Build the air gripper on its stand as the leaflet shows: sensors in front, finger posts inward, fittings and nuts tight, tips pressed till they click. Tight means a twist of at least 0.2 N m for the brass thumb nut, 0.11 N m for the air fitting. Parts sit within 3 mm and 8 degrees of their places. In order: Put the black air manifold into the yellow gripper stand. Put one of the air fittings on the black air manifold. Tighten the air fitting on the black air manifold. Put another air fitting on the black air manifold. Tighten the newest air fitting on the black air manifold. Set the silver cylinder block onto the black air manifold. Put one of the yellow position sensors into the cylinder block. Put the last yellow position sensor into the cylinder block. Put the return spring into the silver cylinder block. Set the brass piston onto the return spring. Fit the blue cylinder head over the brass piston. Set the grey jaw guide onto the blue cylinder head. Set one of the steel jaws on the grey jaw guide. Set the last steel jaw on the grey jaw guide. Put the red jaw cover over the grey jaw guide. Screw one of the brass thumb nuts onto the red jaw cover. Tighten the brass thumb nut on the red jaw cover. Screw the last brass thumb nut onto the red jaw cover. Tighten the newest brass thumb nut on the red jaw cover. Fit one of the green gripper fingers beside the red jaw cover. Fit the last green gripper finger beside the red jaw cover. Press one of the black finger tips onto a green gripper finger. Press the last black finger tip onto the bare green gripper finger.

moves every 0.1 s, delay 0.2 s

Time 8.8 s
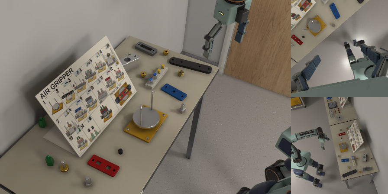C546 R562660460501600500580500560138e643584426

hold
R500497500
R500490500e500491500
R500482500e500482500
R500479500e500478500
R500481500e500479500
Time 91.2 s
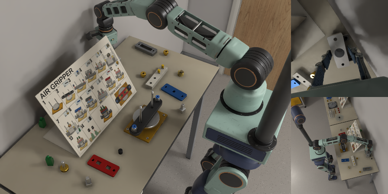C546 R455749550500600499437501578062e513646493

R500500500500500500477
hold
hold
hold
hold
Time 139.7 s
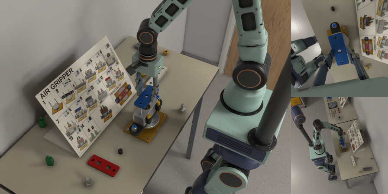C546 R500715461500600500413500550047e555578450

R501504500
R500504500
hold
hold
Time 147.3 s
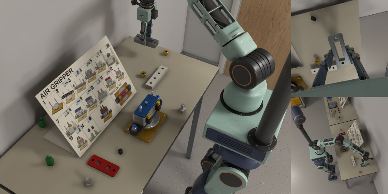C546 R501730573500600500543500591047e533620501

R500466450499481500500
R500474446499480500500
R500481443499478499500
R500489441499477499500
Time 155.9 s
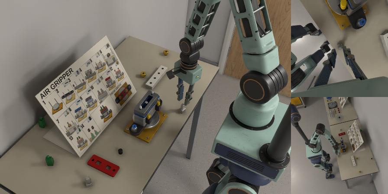C546 R540740478501600499431501572026e557586459

hold
hold
R499507500
R499513500
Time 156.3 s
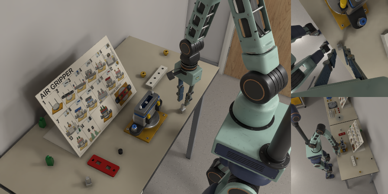C546 R540740478501600499431501573026e556586459

R499516500
R500515500
R500511500
R500508500
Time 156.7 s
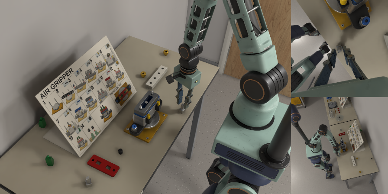C546 R540746478501600499431501572026e553590463

hold
hold
hold
hold
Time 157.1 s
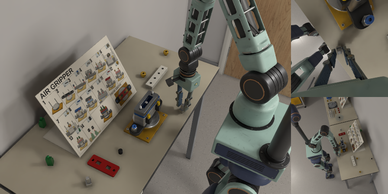C546 R540749478501600499431501572026e551592466

R500500500500500500474
hold
hold
hold
hold
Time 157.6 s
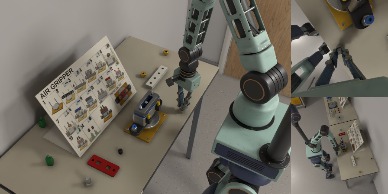C546 R540749478501600499431501572012e551592466

hold
R500494500
R500483500
R497467499500499500500
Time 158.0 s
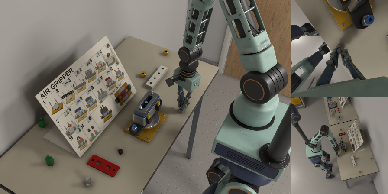C546 R540748478501600499431501572011e551592466

R490452497500498500500
R481446493500496500500
R473447490500494500500
R465450488499492500500
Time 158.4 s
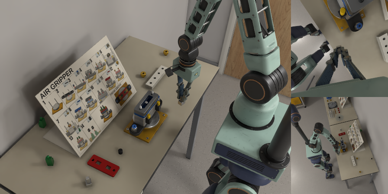C546 R537732477500600500430500571011e559583454

R459454486499491500500
R455461485499490500500
R451467483500489500500
R455483484500490500500
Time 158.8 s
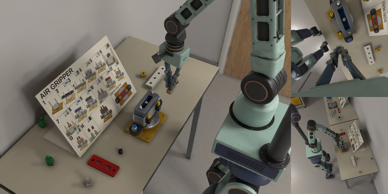C546 R521711472500600500421500562011e569576439

R464503487499492500500
R477516492499495501500
R490521497
R498516499
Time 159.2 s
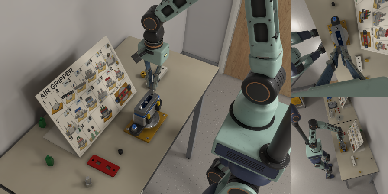C546 R504707466502600500414502551011e564577439

hold
hold
R500500500
hold
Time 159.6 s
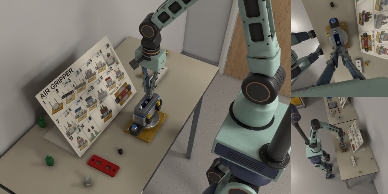C546 R503712466500600500413500550011e559579441

R500501500
R500503500
R501504500
R500505501
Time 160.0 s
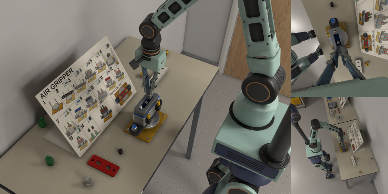C546 R503713466500600500413500550011e558580442

R500504501
R500504500
R500504499
R500505500
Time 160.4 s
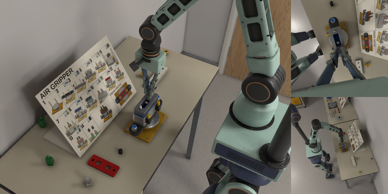C546 R503715466500600500413501550011e557580442

R500505500
R500504500e495502498
R500504500
R500504500
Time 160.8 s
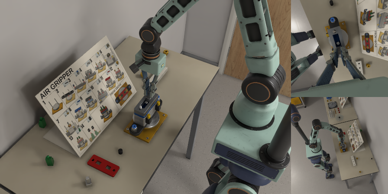C546 R503717466500600500413501550011e556581443

R500504501
R500504500
R500504500
hold
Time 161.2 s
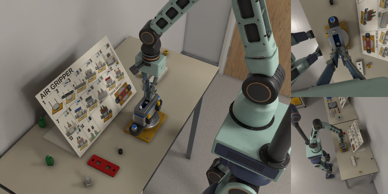C546 R503719466500600500413501550011e554581443

hold
R500501500500500500512
R500499500
R500491500
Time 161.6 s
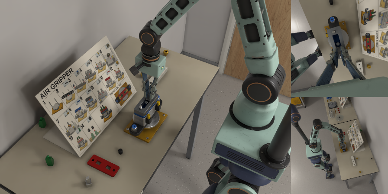C546 R503719466500600500413500550012e554582443

R500482499500499500500
R496477494500498500500
R491477487500496500503
R481486474500492499500
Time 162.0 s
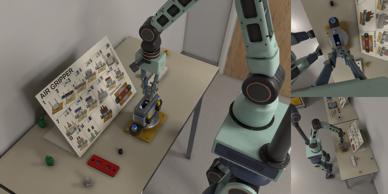C546 R502713465500600500413500549023e558580440

R473498462500488499500
R468508456500486500500
R466513453500485500500
R466517453499485500500
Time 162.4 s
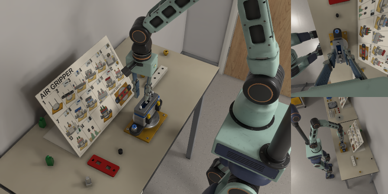C546 R491711450501600500406501534026e554580437

R466519454499485501500
R467521454500485501500
R468521454500485501500
R468523454499485501500
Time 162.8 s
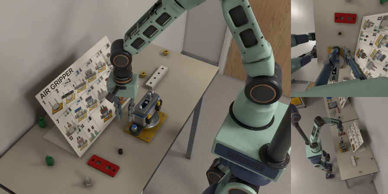C546 R478717433501600500401501515026e543586435

R468523456499486501500
R468524455500486501500
R468525456500486501500
R468526457499486501500
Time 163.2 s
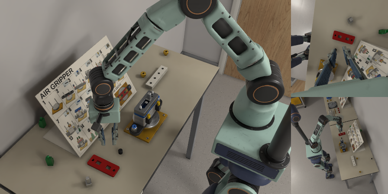C546 R463729411502600500401502490026e524599428

R470524459499487501500e474533478
R477519468500489501500
R484513477500492501500
R492506490
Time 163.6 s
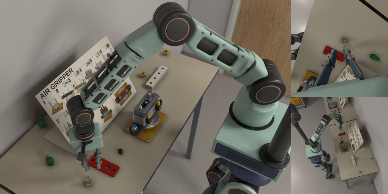C546 R451738395502600500404502473026e514611421

R497502498
hold
hold
hold
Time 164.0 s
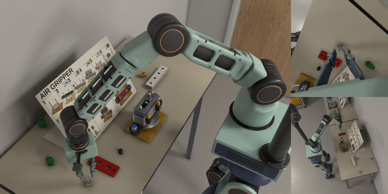C546 R448741391502600501405502468026e511616418

hold
R500506500
R500512500500501501500
R500515500
R500514500
